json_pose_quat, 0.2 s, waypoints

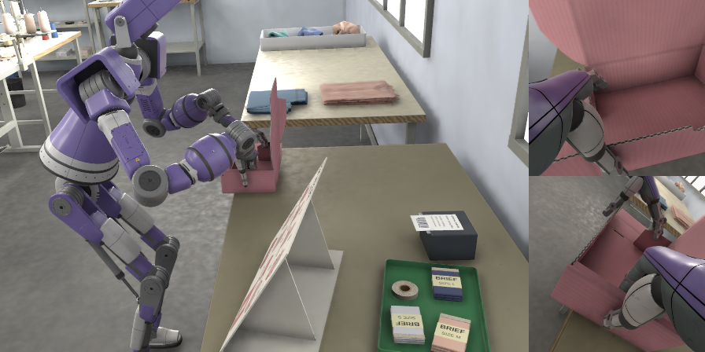R 439 -89 845, 2 4 -100, 4 100 4, 5, tips 15 28 127, 18 47 119, 6 48 117, -10 43 53. L 404 117 853, 5 -45 -89, -100 -5 -3, 96, tips 1 2 123, 21 -129 107, 5 -135 106, -15 -132 103. Base. Camera 627 -1618 1579, -8 90 -43, 100 6 -5
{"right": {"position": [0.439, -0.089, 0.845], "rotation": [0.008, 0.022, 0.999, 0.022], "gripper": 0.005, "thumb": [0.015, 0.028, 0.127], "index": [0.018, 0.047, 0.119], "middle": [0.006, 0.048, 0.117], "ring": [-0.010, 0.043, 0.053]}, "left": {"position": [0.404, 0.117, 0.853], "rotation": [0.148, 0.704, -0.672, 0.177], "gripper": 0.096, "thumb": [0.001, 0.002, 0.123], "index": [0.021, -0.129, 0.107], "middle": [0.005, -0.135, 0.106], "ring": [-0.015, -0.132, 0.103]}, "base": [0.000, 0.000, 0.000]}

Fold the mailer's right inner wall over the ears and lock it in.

{"right": {"position": [0.438, -0.095, 0.832], "rotation": [-0.004, 0.026, 0.999, 0.027], "gripper": 0.000, "thumb": [0.016, 0.048, 0.123], "index": [0.023, 0.062, 0.125], "middle": [0.007, 0.058, 0.124], "ring": [-0.010, 0.040, 0.064]}, "left": {"position": [0.405, 0.116, 0.848], "rotation": [0.166, 0.707, -0.667, 0.169], "thumb": [0.000, -0.001, 0.124], "index": [0.021, -0.129, 0.108], "middle": [-0.001, -0.130, 0.109], "ring": [-0.009, -0.127, 0.107]}, "base": [0.000, 0.000, 0.001]}
